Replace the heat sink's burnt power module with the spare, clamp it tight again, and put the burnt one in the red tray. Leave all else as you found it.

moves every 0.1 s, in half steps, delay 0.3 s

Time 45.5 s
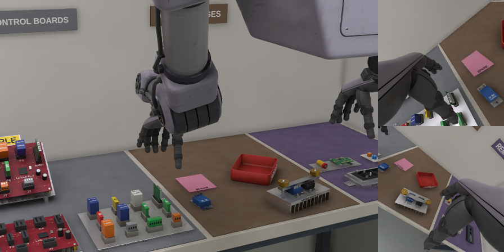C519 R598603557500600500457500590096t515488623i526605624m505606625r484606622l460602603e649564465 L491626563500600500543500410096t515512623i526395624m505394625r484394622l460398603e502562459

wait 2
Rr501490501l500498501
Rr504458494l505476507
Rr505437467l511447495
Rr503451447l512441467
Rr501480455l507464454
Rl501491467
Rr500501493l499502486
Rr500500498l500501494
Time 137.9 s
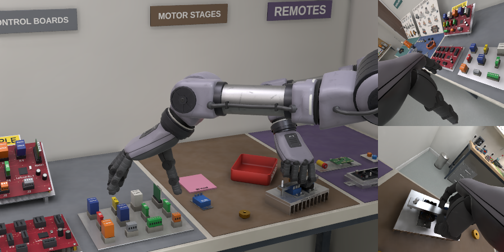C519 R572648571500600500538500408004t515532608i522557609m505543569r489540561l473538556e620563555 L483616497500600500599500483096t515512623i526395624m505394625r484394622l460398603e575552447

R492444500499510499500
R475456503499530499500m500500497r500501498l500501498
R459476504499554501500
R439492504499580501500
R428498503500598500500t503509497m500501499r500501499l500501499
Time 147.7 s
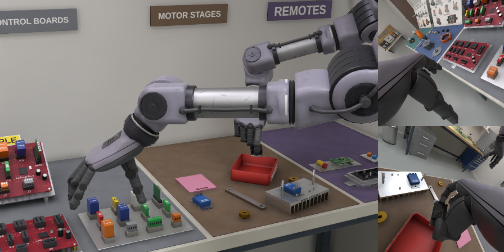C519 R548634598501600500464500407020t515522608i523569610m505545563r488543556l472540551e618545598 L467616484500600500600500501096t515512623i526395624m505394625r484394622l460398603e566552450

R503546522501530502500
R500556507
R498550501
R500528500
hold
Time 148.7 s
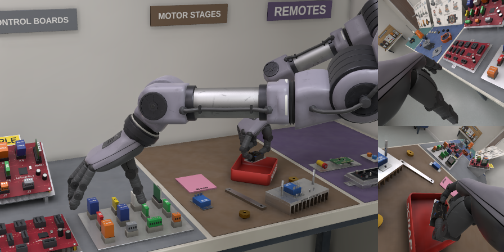C519 R549645612500600500416500446020t515522608i523569610m505545563r488543556l472540551e622545597 L467616484500600500600500501096t515512623i526395624m505394625r484394622l460398603e566552450

R501442502
R500448500
R499466498
hold
Rt503509497
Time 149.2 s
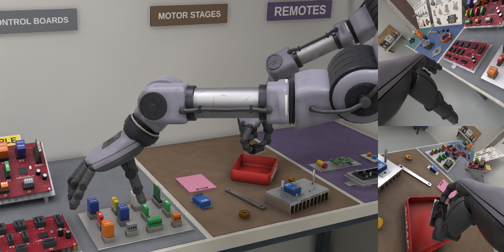C519 R549638612500600500416500446020t515522608i523569610m505545563r488543556l472540551e626539602 L467616484500600500600500501096t515512623i526395624m505394625r484394622l460398603e565552450

hold
hold
B508497500
B519493500
B526490500
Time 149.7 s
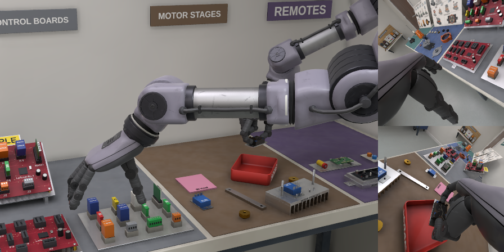C519 R549634612500600500416500446020t516522608i523569610m505545563r488543556l472540551e627535605 L467616484500600500600500501096t515512623i526395624m505394625r484394622l460398603e566552450

B521492500
hold
hold
hold
hold
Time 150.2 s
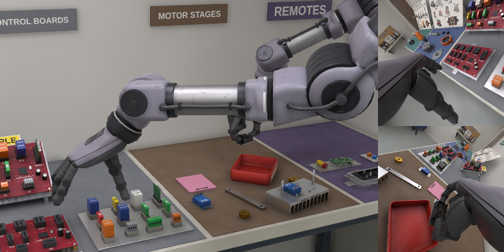C519 R540634615500600500416500446020t516522608i523569610m505545563r488543556l472540551e619535608 L458615487500600500600500501096t515512623i526395624m505394625r484394622l460398603e557552454

hold
hold
R503500501500514500500
R506498501500532500500
R512498499500546500500
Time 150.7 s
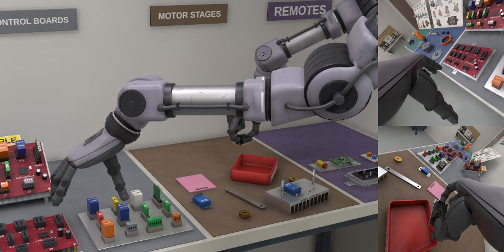C519 R541634615500600500416500446020t516522608i523569610m505545563r488543556l472540551e619535608 L459616487500600500600500501096t515512623i526395624m505394625r484394622l460398603e557552454

R512498499500552500500
R511498498500558500500
R509496499501560502500
R511496498501560502500
R511496498501560502500
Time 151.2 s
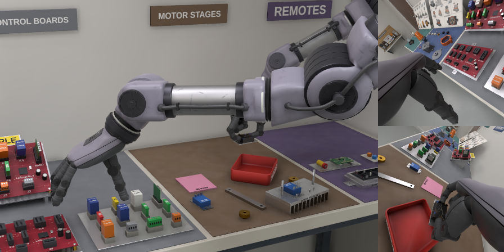C519 R543634615501600500404501472020t516522608i523569610m505545563r488543556l472540551e626534607 L459616487500600500600500501096t515512623i526395624m505394625r484394622l460398603e557552454

R511498498501562502500
R513498498501572502500
R518496498500588500500
R518494498500598500500
R515492497501604502500
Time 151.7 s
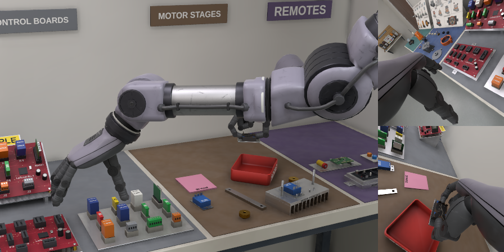C519 R545633615500600500403500524020t516522608i523569610m505545563r488543556l472540551e636541597 L459616487500600500600500501096t515512623i526395624m505394625r484394622l460398603e557552454

R515496497503594501500
R512502497502574499500
R509524499502550499500t500509498
R504554499500526500500
R503570498499510498500
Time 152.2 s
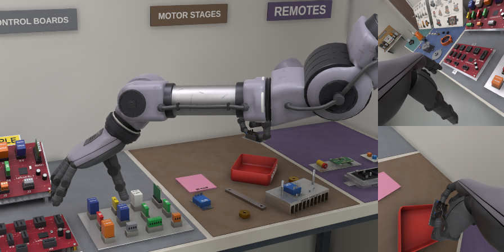C519 R550632614499600500451500587020t516522608i523569610m505545563r488543556l472540551e637551583 L459616487500600500600500501096t515512623i526395624m505394625r484394622l460398603e557552454

R501560497
R500538500
R500518500
hold
hold
